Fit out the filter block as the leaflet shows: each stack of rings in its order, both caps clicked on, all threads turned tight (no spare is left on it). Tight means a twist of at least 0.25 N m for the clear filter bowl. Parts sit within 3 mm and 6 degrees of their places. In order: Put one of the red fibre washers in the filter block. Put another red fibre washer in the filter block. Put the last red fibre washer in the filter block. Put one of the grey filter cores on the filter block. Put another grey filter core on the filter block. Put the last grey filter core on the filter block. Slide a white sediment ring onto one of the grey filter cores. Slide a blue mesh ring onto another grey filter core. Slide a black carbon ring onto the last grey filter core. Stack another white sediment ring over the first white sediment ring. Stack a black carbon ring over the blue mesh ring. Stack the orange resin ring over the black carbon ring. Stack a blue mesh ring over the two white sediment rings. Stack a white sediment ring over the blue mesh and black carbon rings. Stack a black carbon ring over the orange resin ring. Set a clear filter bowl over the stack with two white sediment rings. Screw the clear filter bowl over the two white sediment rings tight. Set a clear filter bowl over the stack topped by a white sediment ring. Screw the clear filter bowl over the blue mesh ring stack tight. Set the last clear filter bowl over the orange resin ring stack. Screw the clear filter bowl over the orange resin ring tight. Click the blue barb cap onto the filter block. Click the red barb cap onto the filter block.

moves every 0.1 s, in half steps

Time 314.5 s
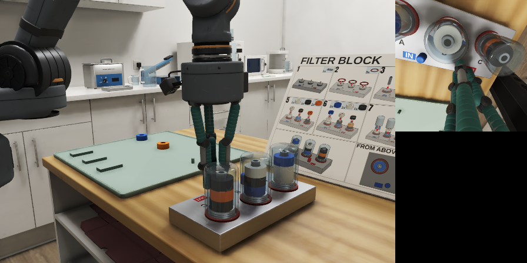C514 R509555389500600500520500402015e464445398

R500510500
R500510500
R500510500
R500510500
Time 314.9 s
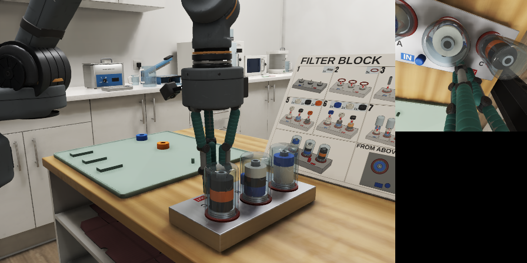C514 R510557389500600500520500402015e465445398

R500508500
R500506500
R500506500
hold
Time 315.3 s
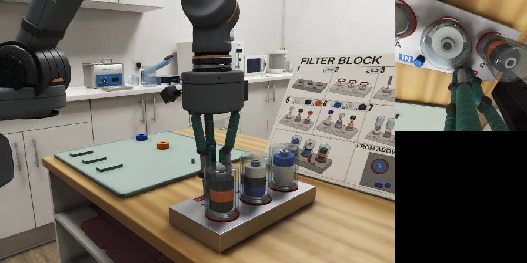C514 R509558389500600500520500402015e466446398

R500500500
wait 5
R500504500
R500508500
R500512500
R500514500
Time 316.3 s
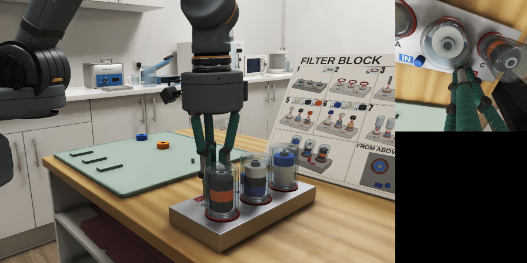C514 R509558389500600500520500402015e466446398

hold
hold
R500508498
R500504498
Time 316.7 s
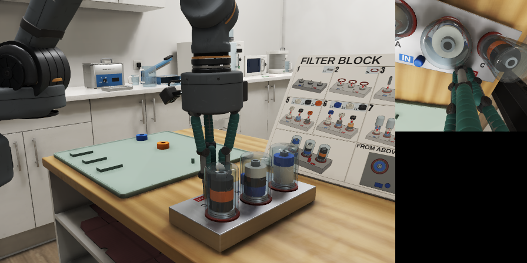C514 R509558389501600500520500402015e466446398

R500500498
R500496498
hold
hold
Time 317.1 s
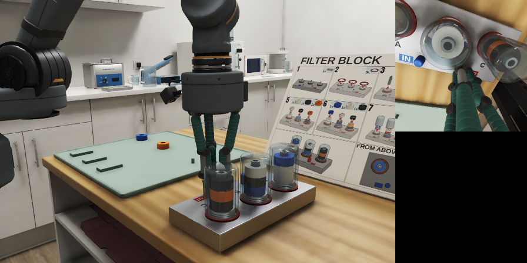C514 R509558389500600500520500402015e466446398

R500498498500500500513
R500500498
hold
hold
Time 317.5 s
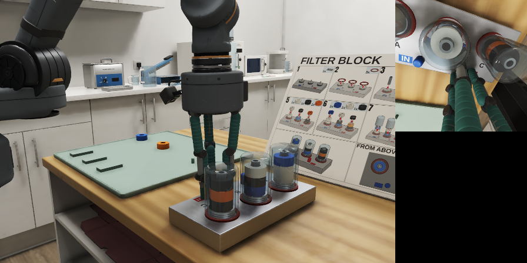C514 R509558388500600500520500402028e466446398

hold
hold
hold
hold
R500476502
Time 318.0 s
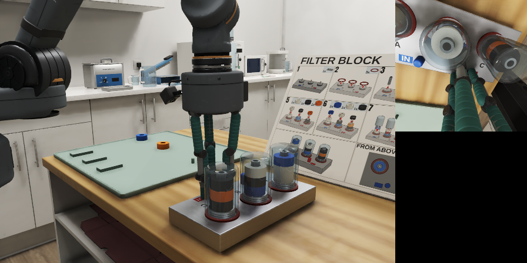C514 R509558389500600500520500402028e466446398

R500452502
R498432500
R494420499
R482416498
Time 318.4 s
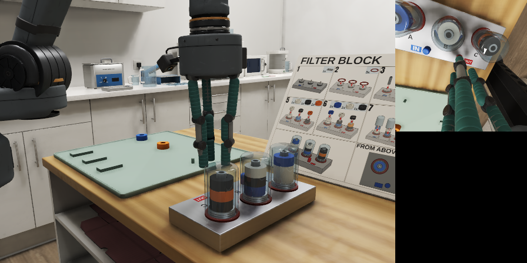C514 R509542389501600500520500402028e458441399

R468418497500500502532
R457422496
R457428494
R461440495
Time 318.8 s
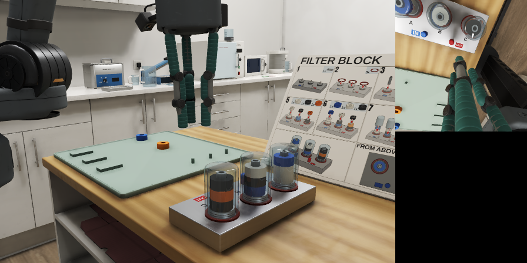C514 R500525388501600500520500402028e445437400

R470454497
R482474498
hold
hold
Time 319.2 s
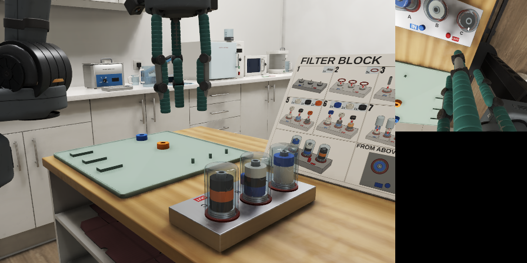C514 R497521387500600500520500402056e440436400

hold
hold
hold
hold
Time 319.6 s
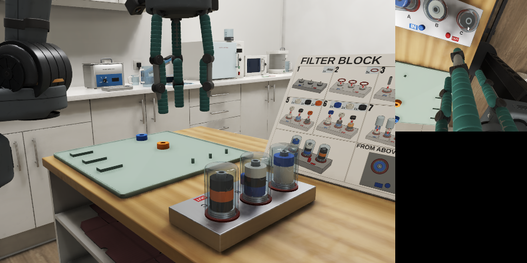C514 R497521387500600500520500402060e441436400

hold
hold
hold
hold
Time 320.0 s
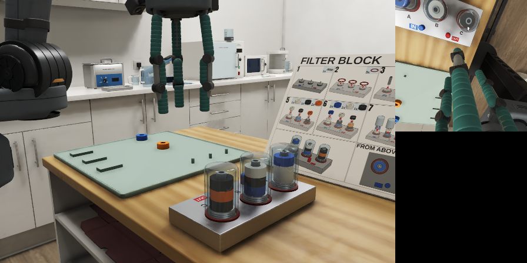C514 R497521387500600500520500402060e441436400

done
